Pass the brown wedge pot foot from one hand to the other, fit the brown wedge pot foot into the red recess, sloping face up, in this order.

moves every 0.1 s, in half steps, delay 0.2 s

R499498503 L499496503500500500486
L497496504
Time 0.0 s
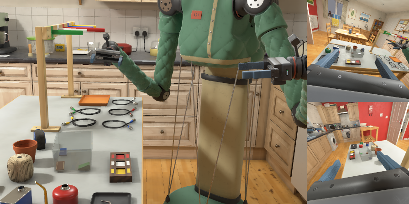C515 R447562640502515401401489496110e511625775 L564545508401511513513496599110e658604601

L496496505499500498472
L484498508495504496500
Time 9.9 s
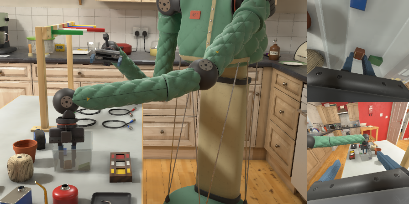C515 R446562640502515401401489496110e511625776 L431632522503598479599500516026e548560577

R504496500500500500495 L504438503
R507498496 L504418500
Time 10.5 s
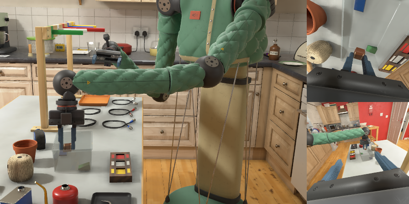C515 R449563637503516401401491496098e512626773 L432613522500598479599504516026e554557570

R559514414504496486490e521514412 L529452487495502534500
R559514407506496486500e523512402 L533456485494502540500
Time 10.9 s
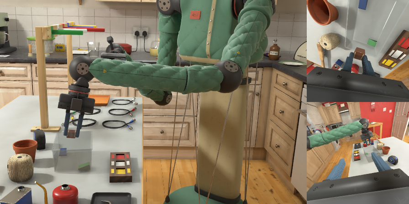C515 R459566621507518402400499493080e517628758 L437602519478594475595526515026e572561563

R548516402509492479485e508502396 L530462489494500540500
R540514401510492476500e504498393 L531462486494502540500
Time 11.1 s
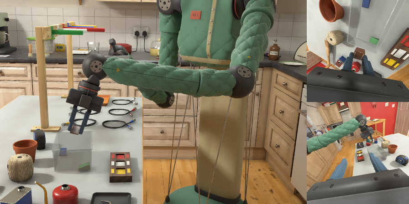C515 R464568611510520403401506491068e519629748 L440598518465590473591539514026e581565562

R535516400511492474491e501494391 L532464488494502540500
R530512398511492474500e495490389 L532466488494502540500
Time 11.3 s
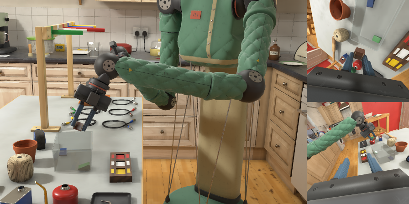C515 R469570600514523404402515489053e520629738 L443595516453583471584552513026e591568561

R522510396512492471500e490484388 L532466488493502542500
R515508397514490467500e483480387 L532466488493502542500
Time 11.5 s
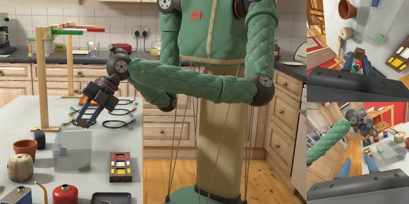C515 R472571589520525405404525487044e520628728 L447591515442576470577563511026e599572562

R506506401515490465500e479474389 L532468488492500540500
R502504406515490465500e448474407 L533470489492500540500
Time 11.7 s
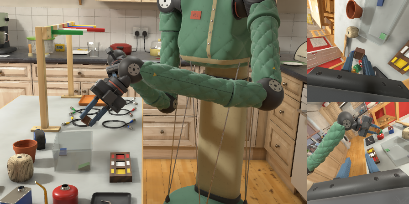C515 R474572578526527407408536485044e519626717 L450588513431566469567574509026e607576563

R496498412513490466500e426472424 L533470489492502540500
R487498416513490466500 L533472489492502540500
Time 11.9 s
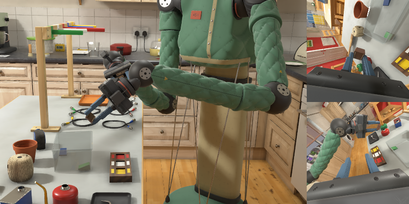C515 R474573568533528410414548484044e516624707 L453585512423555467556583507026e614579566

R485496420513490466500 L533472489494502540500
R485494422515490465500 L536476490494500540500
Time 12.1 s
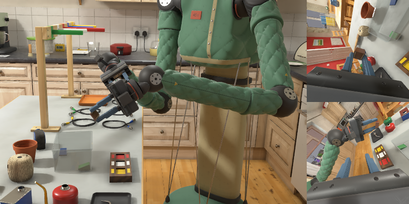C515 R473573558540528412421559483044e509621700 L457582510416542467543590505026e621583568

R485492420515490465500e470454405 L539476488493500542500
R485492420515490465500e474450405 L537478489493500542500
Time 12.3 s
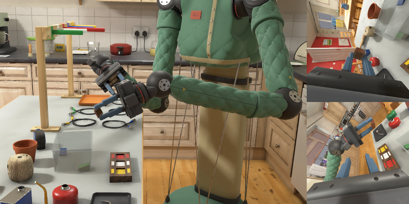C515 R472573550546527416430569484044e506617691 L460580509411530466531595503026e626586571

R486492419513490466500e475446407 L537478489492502540500
R488492418513490466500e466442414 L536478490494502540500
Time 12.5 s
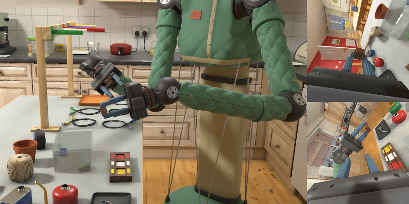C515 R470573541553525419440579485044e503613682 L465578507407516466516599501026e631588574

R494492417514490467500e442442429 L536482492494502540500
R495494414514490467500e440438430 L536484492494500540500
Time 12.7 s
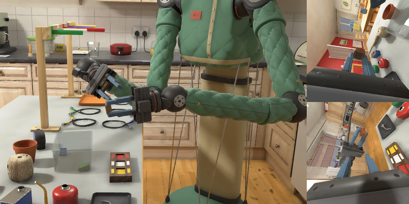C515 R469572532559522422451586487044e501607674 L468576506406502466503600498026e636588574

R497498422512492471500 L533486494494500535500
R503498437508494477500 L526488498495500525500
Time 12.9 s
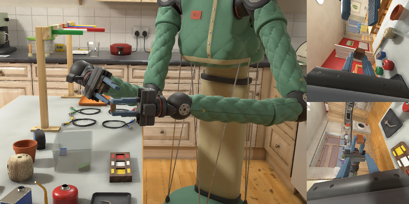C515 R469572523565519426462592490044e495602667 L472575504407488466489599496026e640586574

R504496457506496486500 L520490499496502518500
R502496478504500491500 L510494502498502510500
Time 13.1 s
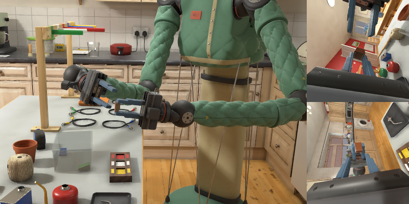C515 R469572516568515428471595492044e493597662 L475574504408478467479598494026e642585573

R499496494 L504494503498500505500
hold
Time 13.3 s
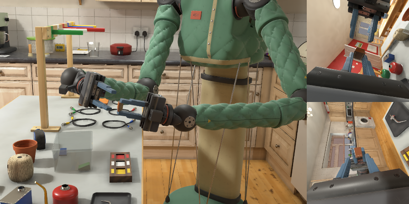C515 R469572513569514429474596494044e493595659 L477573503409474468475597494026e643584572

hold
hold
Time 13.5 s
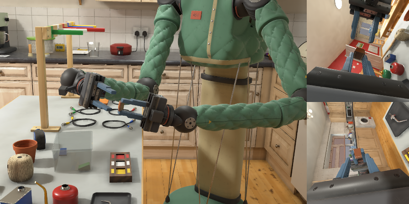C515 R469572512569514429475597494044e493595659 L477573503409473467474596494026e643584572

hold
hold
hold
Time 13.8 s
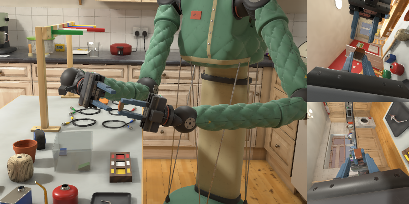C515 R469572512569514429475597494044e493595659 L477573503409473467474596494026e643584572

R500494504 L497494506
R499494507 L493494508
hold
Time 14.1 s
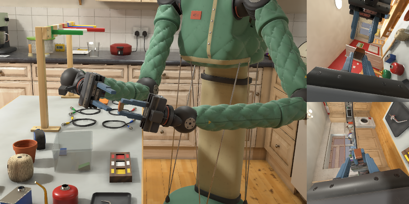C515 R469572512569514429475597494044e493595659 L476573503409473467474596494026e643584572

L498498505
hold
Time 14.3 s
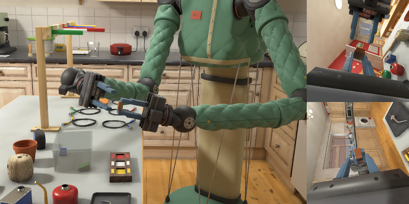C515 R469572513569514429474597494044e493595659 L476573504409473467474596494026e642585572

hold
R503496501499498498500
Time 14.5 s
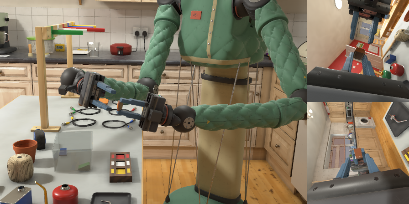C515 R469572513569514429475597494044e493595659 L476573504409474467474596494026e642585572

R505496497498498496500e482488492
R513500491497498490500e480488492
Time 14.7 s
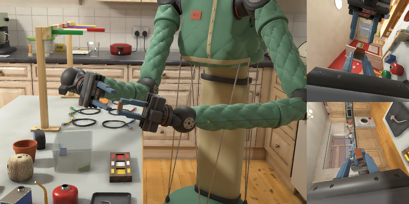C515 R469572513569513429475597494044e493595659 L476573504409473467474596494026e642585572

R521506484497498486500e491484487
R526504481498498488500e504480478
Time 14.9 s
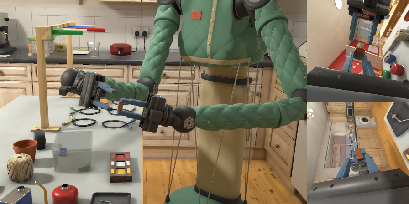C515 R470572512570511429477597493044e491595659 L476573504409474467474596494026e642585572

R523500483498498492500e507480476 L500496504
R515498490
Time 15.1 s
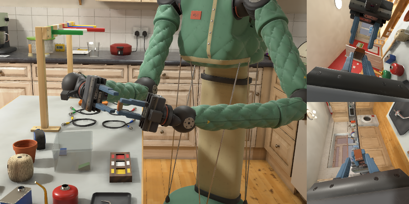C515 R473573509571507430482598492044e492594658 L476573504409474467474596494026e642584572

R505496497
hold
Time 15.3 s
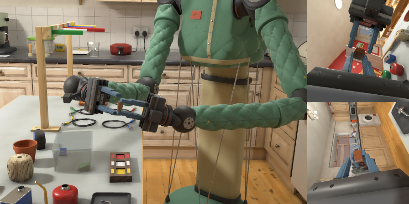C515 R475573508572505430484598491044e493593657 L476573504409473467474596494026e642585572

R500496504500500500460
R500498504500500500460
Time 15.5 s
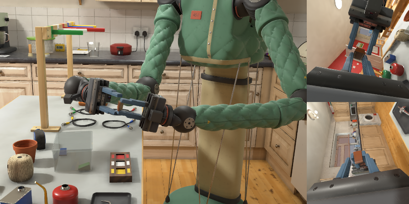C515 R475573507571505430484598491044e493593657 L476573504409474467474596494026e642585572

R499496503500500500460
R499496503500500500464
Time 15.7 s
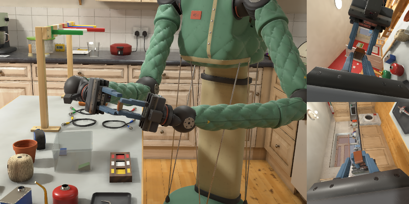C515 R475573507572505430484598491036e493593657 L476573504409474467474596494026e642585572

hold
hold
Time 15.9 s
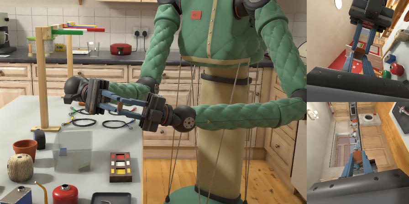C515 R475573507572506430484598492025e493593657 L476573504409473467474596494026e642585572

L500498504500500500516
hold
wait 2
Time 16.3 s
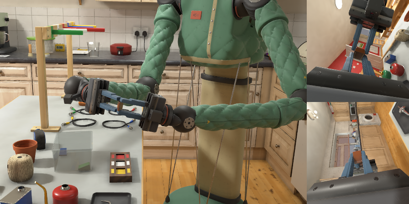C515 R475573507572506430484598492025e493593657 L476573504409473467474596494026e642585572

hold
L504496507
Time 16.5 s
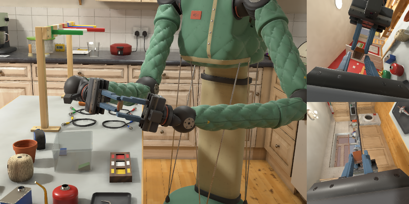C515 R475573507572505430484598492025e493593657 L476574504409473467474596494042e642585572

L512498510
R500496504499500503500 L534506516
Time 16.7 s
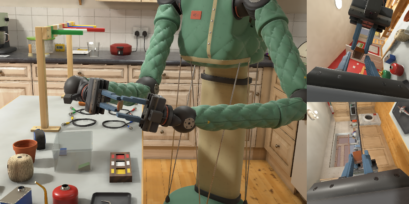C515 R475573507572505430484598492025e493593657 L476573504409473467474596494042e642585573

R502498508501500506500 L556512525
R501500515500498513500 L573520531
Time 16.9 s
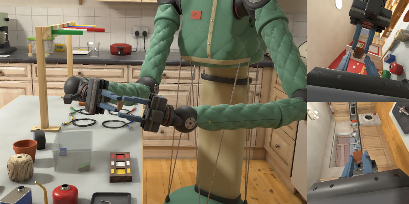C515 R475573507572506430484598491025e493593657 L479574505409473467474596494042e645585573

R502502521501498520500 L579518533
R501506527502496529500 L573518531
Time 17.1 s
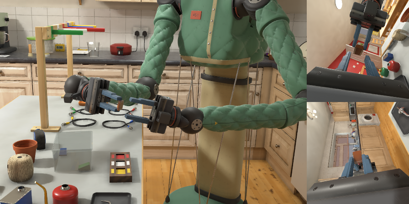C515 R475574508571509431480598492025e492594658 L486576508409474467474596494042e653585576

R501510531503496535500 L566516526
R498514535505496538500 L544512519
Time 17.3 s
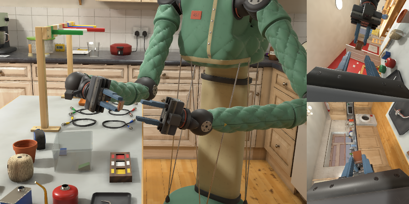C515 R476574511571516431471595492025e490595660 L494578511409474467474596494042e660585579

R501518536505496538500e468502517 L523502513
R498520535505494538500e470502516
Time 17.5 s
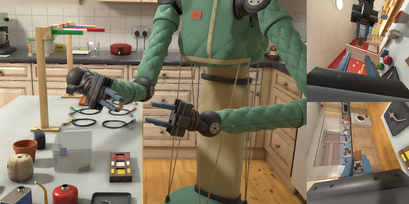C515 R476576514569527432458590493025e486596663 L500580512409474467474596494042e666584580

R498522535505494538500e468502517 L502498504
R498524535503494539500e467500520
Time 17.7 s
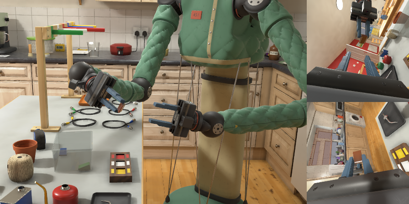C515 R476578517565537434446584494025e483597666 L501581513409474467474596494042e667584581

R499528537504494541500e468500521
R499530537505496538500
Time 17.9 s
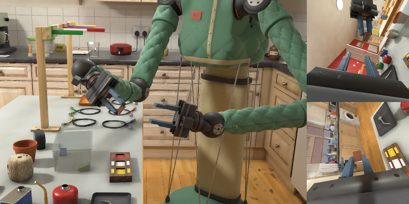C515 R475581521561547436435576494025e480598669 L501581513409474467474596494042e667584581

R496532536505496538500 L500496504
R498534535505494538500
